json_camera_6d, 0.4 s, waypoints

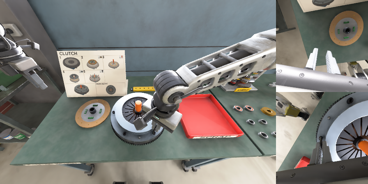R 70 137 358, -1 71 71, -77 -45 44, 5. L -419 -29 394, 0 71 70, 94 24 -25, 24. Base. Head 0 45. Camera 489, 0 -71 -71
{"right": {"position": [0.070, 0.137, 0.358], "rotation": [-0.632, 0.544, -0.551, -0.775, -0.450, 0.444], "gripper": 0.005}, "left": {"position": [-0.419, -0.029, 0.394], "rotation": [0.346, -0.660, 0.667, 0.938, 0.241, -0.248], "gripper": 0.024}, "base": [0.000, 0.000, 0.000], "head": [0.001, 0.786]}

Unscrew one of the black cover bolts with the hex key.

{"right": {"position": [0.071, 0.139, 0.360], "rotation": [-0.547, 0.590, -0.594, -0.837, -0.388, 0.386], "gripper": 0.000}, "left": {"position": [-0.419, -0.028, 0.393], "rotation": [0.346, -0.659, 0.669, 0.938, 0.241, -0.247], "gripper": 0.024}, "base": [0.000, 0.000, 0.000], "head": [0.001, 0.786]}
